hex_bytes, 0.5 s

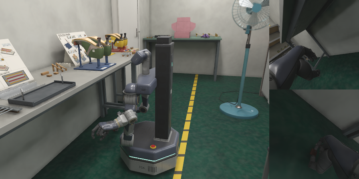R -260 1193 2043, 0 100 0, -88 0 47, 9, tips 18 29 107, 18 63 108, 6 44 64, -9 41 57, -21 40 52. L -243 666 1069, -53 82 -21, 76 57 30, 35, tips 15 -22 124, 24 -72 125, 7 -72 125, -10 -40 66, -21 -39 60. Base. Camera 1203, -1 32 95, 100 3 0

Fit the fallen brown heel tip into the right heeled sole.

77E6064D37858097DCFFF80080080080080080080080D7F87F881E7EC7F68147E8800800800800800800A28800800800800800800800800800800800800800800800800800800
